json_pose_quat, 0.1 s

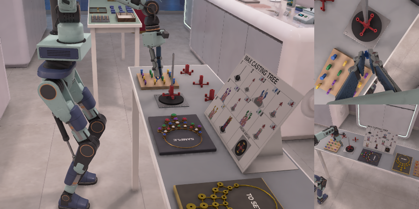R 493 -282 114, 16 -15 -98, -54 -84 4, 13. Base. Camera 516 -1766 658, -1 90 -43, 100 3 3
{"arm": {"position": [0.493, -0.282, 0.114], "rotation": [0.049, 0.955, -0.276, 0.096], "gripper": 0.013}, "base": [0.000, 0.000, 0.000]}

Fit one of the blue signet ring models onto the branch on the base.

{"arm": {"position": [0.500, -0.311, 0.114], "rotation": [0.026, 0.973, -0.202, 0.111], "gripper": 0.011}}
